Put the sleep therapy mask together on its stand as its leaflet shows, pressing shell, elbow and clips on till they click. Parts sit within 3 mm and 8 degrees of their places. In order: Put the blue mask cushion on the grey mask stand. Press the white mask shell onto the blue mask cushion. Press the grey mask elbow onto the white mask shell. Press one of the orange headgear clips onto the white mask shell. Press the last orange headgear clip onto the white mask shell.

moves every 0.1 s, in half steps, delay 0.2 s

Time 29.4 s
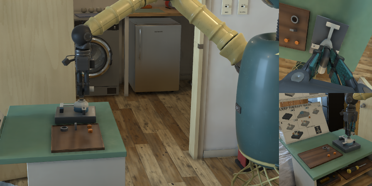C517 R443643722501600500489500599020e532540788

R500522500
R500522500
R500522498e492510502
R500528500e490514502
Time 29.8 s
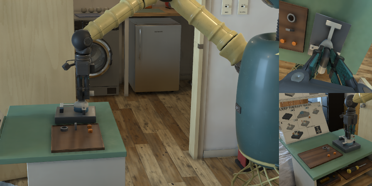C517 R443647722500600500489500599020e531541788

R500530500e492512502
R500528500500500500500e494510501
R500520500
R500510500
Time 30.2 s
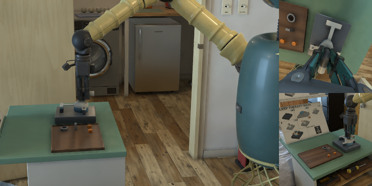C517 R444647722500600500490500599020e531542788

R500498500
R500490500
R500488500
hold
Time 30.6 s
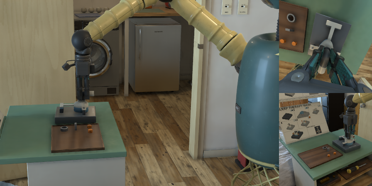C517 R443647722500600500489500599020e531541788

hold
hold
R502502500
R501504498
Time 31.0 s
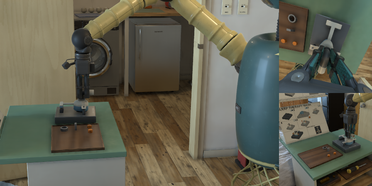C517 R443646722500600500489500599020e532541788

R500506500
R500506500500500500513
hold
hold
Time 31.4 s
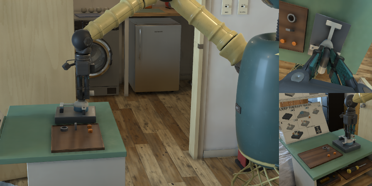C517 R443647722500600500489500599025e531541788

R500500498
hold
hold
hold
R500488500
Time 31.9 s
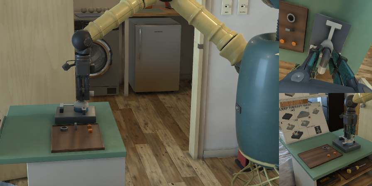C517 R443647721500600500489500599033e531541788

R500474500
R502456500e511488504
R503448495500504500500e513486501
R505458478500514500500
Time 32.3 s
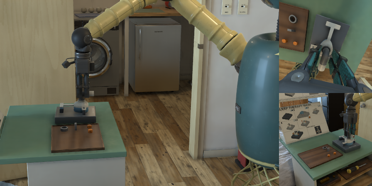C517 R443642722500600500489500599033e533540788

R509476459500528500503
R512490431500546500500
R518496411500562500500e498470416
R520498405500566500500e499470410
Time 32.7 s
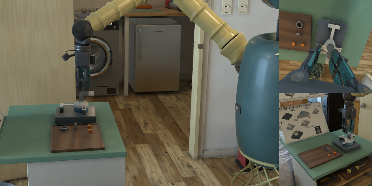C517 R445636713500600500510500599036e535534780

R518500411500562500500e502474413
R513504433498548500500
R508512455498532500500
R506534472498520500500
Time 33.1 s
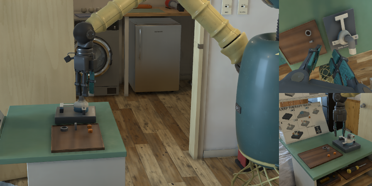C517 R449636695500600500552500585036e535529763

R504558481500514500500
R503576487500508500500
R502576493500504500500e472528488
R501558498e477524497
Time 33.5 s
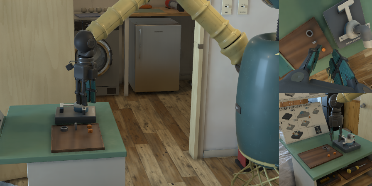C517 R450647690500600500562499579036e532531755

R500536500e487514499
R500514500e496506499
Re498502500
hold
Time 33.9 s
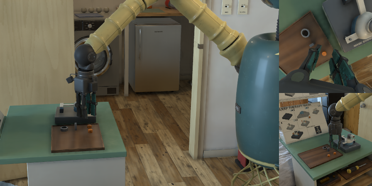C517 R450656690500600500562499578036e529535754

R500500500
hold
hold
R502510500500500500490
R501520498
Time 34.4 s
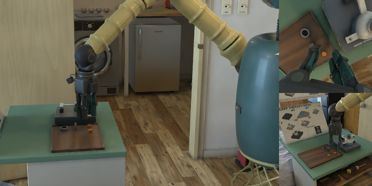C517 R450656690500600500562500578036e529535755

R501534498
R501540498
R502536500
R500524500
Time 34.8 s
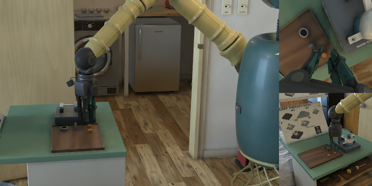C517 R450662690501600500562499578026e527537753

R500512500
hold
hold
R501498498500500500474
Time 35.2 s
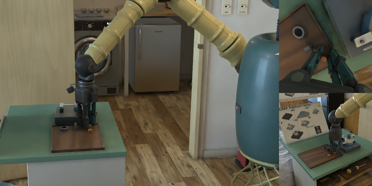C517 R450666690500600500562499578026e525538752

hold
hold
hold
hold
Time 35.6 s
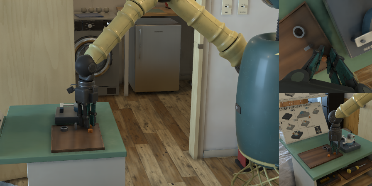C517 R450666690500600500562499578017e525538752

hold
R500490500
R500478500
R500456502
R501436504500502500500e521478520
R500416508500506500500
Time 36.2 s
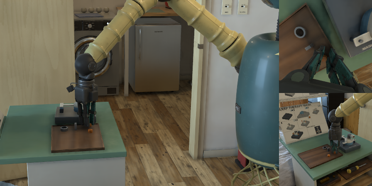C517 R450663690500600500562500578017e527536753

R498406519500508500500
R495408530500514500500
R492420543500522498500e534470529
R489446558500528498500e526480533
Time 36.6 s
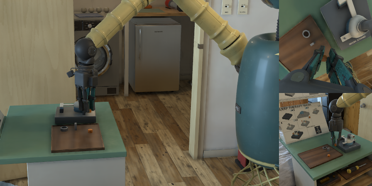C517 R450645693500600500566500575017e535528757

R489470573500534500500e522484532
R487488585500540500500e520486530
R486494596500546500500e519488528
R485500602502548500500e515492529
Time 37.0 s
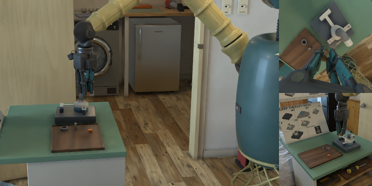C517 R447635706500600499581500558017e540525765

R484506598502548500500e512496526
R485518586500542500500
R488534571500534500500
R491548549502522500500
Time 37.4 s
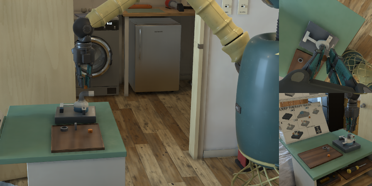C517 R444635725501600499595500530017e542524770

R496556528502514501500
R498546511
R500528502e489512505
R500512500500500500500e494508508
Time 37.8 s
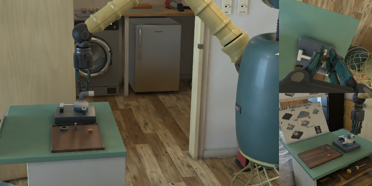C517 R442645737501600499599499512017e540526771

hold
hold
hold
hold
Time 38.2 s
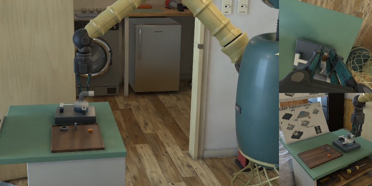C517 R442649737500600500599500511017e539528772

R500508500
R501516498
R501520498
R500518498
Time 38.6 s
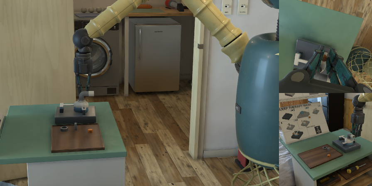C517 R442650737500600500599500511017e538528771

R500520500
R502520500
R502520500
R500524500
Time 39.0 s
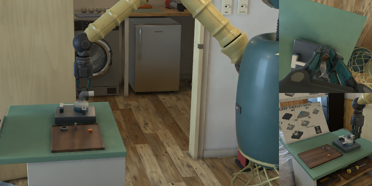C517 R442653737500600500599500511017e536529771

R500526500
R500524500
R500516500
R500506500
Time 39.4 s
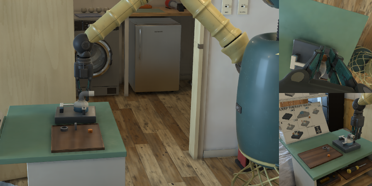C517 R442654737500600499599500511017e536530771

R502496500
R502488500
R500486500
hold
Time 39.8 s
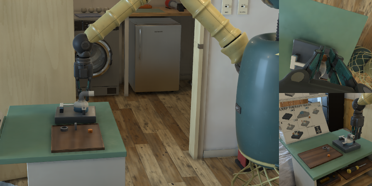C517 R442653737500600500599500511017e537529770

hold
hold
hold
hold
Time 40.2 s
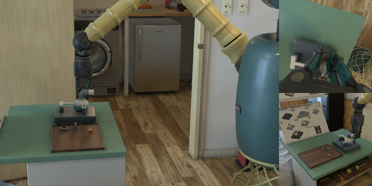C517 R442652737500600500599500511017e537528770

hold
R501506498e498504507
R501510498500500500511
hold
hold
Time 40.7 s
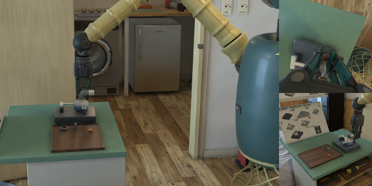C517 R442653737500600500599500511018e537529771

hold
hold
hold
R500490500
R500474498
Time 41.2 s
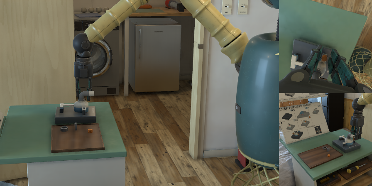C517 R442653737500600500599500511028e537529771

R501448496500498500500
R504430489500494500500e526478506
R505430476500484500500
R505444462500472500500
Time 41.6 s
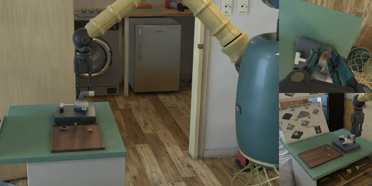C517 R442646736500600500599500512028e539527771

R506470441500456500500
R510490422500444500508e488508493
R514500404502432500500e479516491
R515500392502422500500
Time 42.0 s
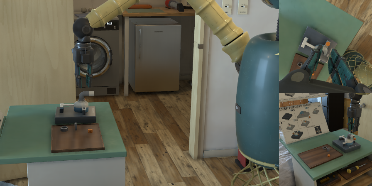C517 R444636724500600500591500542033e541525770

R516500387500418498500
R516500387500418498500e468526479
R515500392500420500500e468528477
R514502396498424500500e469526472
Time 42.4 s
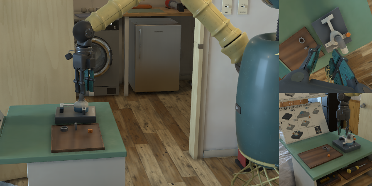C517 R448636700501600501551499586036e535529766

R512504411498436500500e471526474
R510512430500450500500e474524477
R508536449500462500500
R505560462498472500500
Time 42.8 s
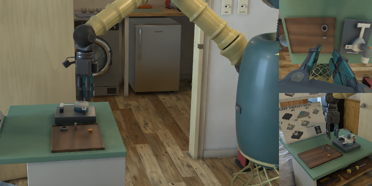C517 R450637681500600501504499600036e529535759

R503578477498484500500
R502576489500492500500e473534490
R501558496
R501536498
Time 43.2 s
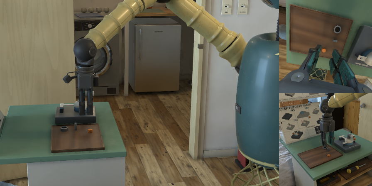C517 R451651675500600501490499599036e523541755

R502514500
hold
hold
hold
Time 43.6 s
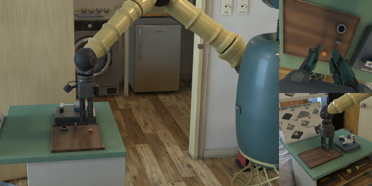C517 R451656675500600501490499599036e522543755

R500510500500500500490
R500520500
R500534500
R500540498
R501534498
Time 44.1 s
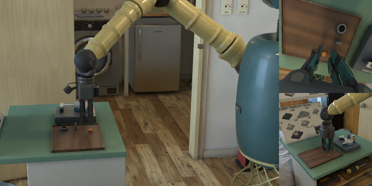C517 R451659675500600501490499599026e521545754

R500522500
R500510502
hold
hold
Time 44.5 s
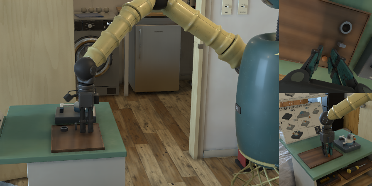C517 R451666675500600501490499599026e519547753

R500500500500500500474
hold
hold
hold
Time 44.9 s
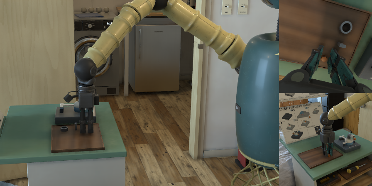C517 R451666675500600501490499599018e519547753

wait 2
R502490500
R502476500e505494511
R500456502500496500500
R499440506500490500500
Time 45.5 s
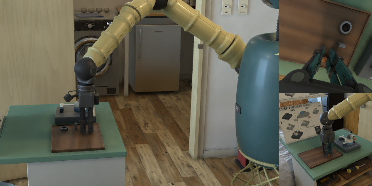C517 R451664675500600501490499599017e520546754

R497436513500478500500
R497442523500464500500
R494462534500450498500e501508555
R492478543500438498500e494522563
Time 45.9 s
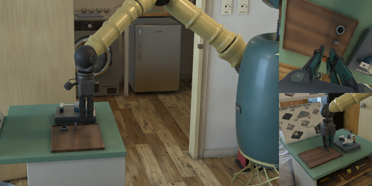C517 R451651678500600500473500596017e523542760

R491492549502428500500e493528565
R492498551502424500500e493532565
R490500552500424500500e494532563
R490502552500424500500e498530560
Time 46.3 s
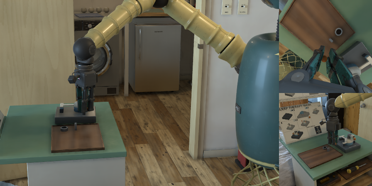C517 R449648687500600500434500576017e522546770

R492502553502422500500e499530558
R492500551502424500500e501530555
R492500545500434500500e501528549
R494500536500446500500e501524539
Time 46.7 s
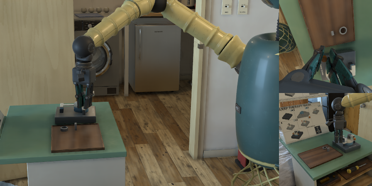C517 R447648700500600500402500521017e521554786

R495500524502462500500e502516526
R497498513502476500500
R499500504
hold
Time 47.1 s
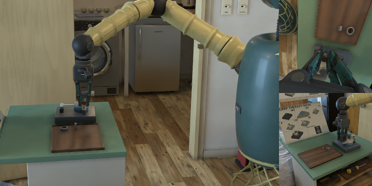C517 R446648706500600501400500490017e521558793

R502500500
hold
R500500500
R498508500
R499516502
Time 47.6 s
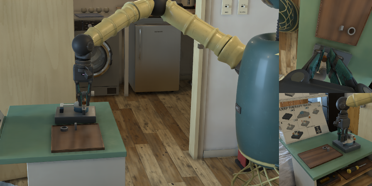C517 R446648706500600501401500490017e521558793

R500518500
R500518500
R500518500
R500520500
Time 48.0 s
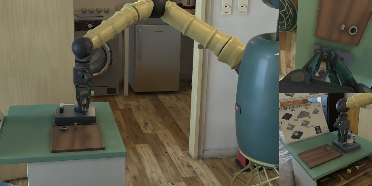C517 R445652706500600501401500490017e521560792

R500520500
R500524500498498500500
R500524500
R500522500
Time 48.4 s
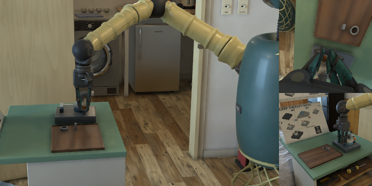C517 R445654706499600501401500489017e520560792

R500514500
R500504500
R500494500e501502506
R500486500e501500506
